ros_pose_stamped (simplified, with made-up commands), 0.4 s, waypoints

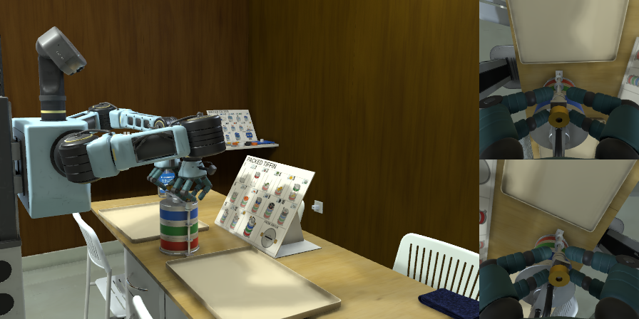R 429 -69 180, 1 1 -100, -94 -35 -1, 14, tips 19 -16 109, 19 15 108, -19 19 111, -19 -19 111. L 429 120 180, 0 0 -100, 100 -4 0, 14, tips 18 16 108, 19 -14 108, -19 -19 111, -19 19 110. Base. Camera -167 -1255 524, 54 83 -16, 84 -54 1
right_pose: {position: {x: 0.4292, y: -0.0685, z: 0.1795}, orientation: {x: -0.822, y: 0.570, z: -0.002, w: 0.005}}
right_gripper: {position: 0.0145}
right_thumb: {thumb_x: 0.0186, thumb_y: -0.0160, thumb_z: 0.1088}
right_index: {index_x: 0.0186, index_y: 0.0147, index_z: 0.1082}
right_middle: {middle_x: -0.0186, middle_y: 0.0190, middle_z: 0.1107}
right_ring: {ring_x: -0.0186, ring_y: -0.0191, ring_z: 0.1106}
left_pose: {position: {x: 0.4287, y: 0.1204, z: 0.1798}, orientation: {x: -0.722, y: -0.692, z: 0.000, w: 0.001}}
left_gripper: {position: 0.0138}
left_thumb: {thumb_x: 0.0184, thumb_y: 0.0157, thumb_z: 0.1085}
left_index: {index_x: 0.0186, index_y: -0.0142, index_z: 0.1081}
left_middle: {middle_x: -0.0186, middle_y: -0.0191, middle_z: 0.1105}
left_ring: {ring_x: -0.0186, ring_y: 0.0194, ring_z: 0.1104}
base: {forward: 0.0000, left: 0.0000, turn_left: 0.000}

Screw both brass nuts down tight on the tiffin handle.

right_pose: {position: {x: 0.4114, y: -0.0652, z: 0.1786}, orientation: {x: -0.408, y: 0.913, z: -0.001, w: 0.001}}
right_gripper: {position: 0.0168}
right_thumb: {thumb_x: 0.0186, thumb_y: -0.0167, thumb_z: 0.1093}
right_index: {index_x: 0.0186, index_y: 0.0165, index_z: 0.1092}
right_middle: {middle_x: -0.0186, middle_y: 0.0135, middle_z: 0.1086}
right_ring: {ring_x: -0.0186, ring_y: -0.0141, ring_z: 0.1088}
left_pose: {position: {x: 0.4413, y: 0.1153, z: 0.1784}, orientation: {x: -0.923, y: -0.385, z: 0.002, w: 0.001}}
left_gripper: {position: 0.0164}
left_thumb: {thumb_x: 0.0184, thumb_y: 0.0159, thumb_z: 0.1084}
left_index: {index_x: 0.0186, index_y: -0.0160, index_z: 0.1090}
left_middle: {middle_x: -0.0186, middle_y: -0.0135, middle_z: 0.1093}
left_ring: {ring_x: -0.0186, ring_y: 0.0137, ring_z: 0.1092}
base: {forward: -0.0002, left: 0.0000, turn_left: 0.000}
